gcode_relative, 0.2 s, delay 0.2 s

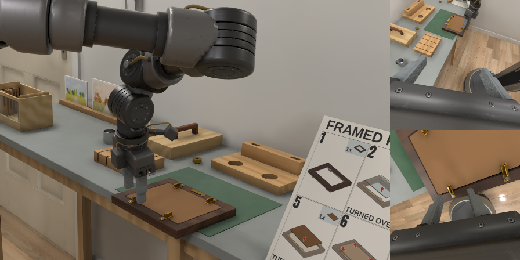R 394 -342 52, 23 7 -97, -53 -82 -19, 50. L 506 125 303, -7 -81 -58, -98 16 -9, 110. Camera -574 -896 525, 88 38 -29, 41 -91 4

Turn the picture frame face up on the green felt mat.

T1 G91 G1 X-6.5 Y-3.1 Z1.3 A2.6 B-5.2 C-4.2 S50.5
